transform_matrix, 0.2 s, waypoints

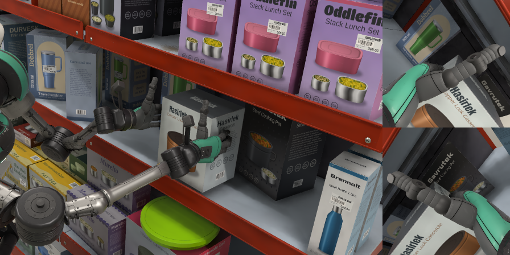R 632 58 1311, -10 99 -6, 99 9 -9, 87, tips 123 19 41, 21 119 118, 3 123 121, -14 118 117, -29 104 102. L 558 145 1313, 99 -12 -7, -11 -99 9, 88, tips 123 -19 41, 22 -120 118, 3 -124 121, -13 -119 117, -32 -104 102. Camera 481 -1069 1832, 9 91 -41, 99 -6 10
right matrix: 0.085 0.992 -0.098 0.632 0.068 0.092 0.993 0.058 0.994 -0.091 -0.060 1.311; gripper: 0.087; thumb: 0.123 0.019 0.041; index: 0.021 0.119 0.118; middle: 0.003 0.123 0.121; ring: -0.014 0.118 0.117; little: -0.029 0.104 0.102
left matrix: 0.084 -0.114 0.990 0.558 0.082 -0.989 -0.121 0.145 0.993 0.091 -0.073 1.313; gripper: 0.088; thumb: 0.123 -0.019 0.041; index: 0.022 -0.120 0.118; middle: 0.003 -0.124 0.121; ring: -0.013 -0.119 0.117; little: -0.032 -0.104 0.102

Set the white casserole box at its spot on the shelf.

right matrix: 0.090 0.987 -0.136 0.566 0.065 0.130 0.989 0.122 0.994 -0.098 -0.053 1.311; gripper: 0.073; thumb: 0.124 0.019 0.041; index: 0.023 0.112 0.121; middle: 0.004 0.110 0.126; ring: -0.012 0.106 0.122; little: -0.029 0.105 0.102
left matrix: 0.069 -0.111 0.991 0.510 0.090 -0.989 -0.117 0.188 0.994 0.097 -0.058 1.313; gripper: 0.073; thumb: 0.123 -0.019 0.042; index: 0.023 -0.111 0.122; middle: 0.005 -0.111 0.125; ring: -0.012 -0.108 0.122; little: -0.029 -0.105 0.102
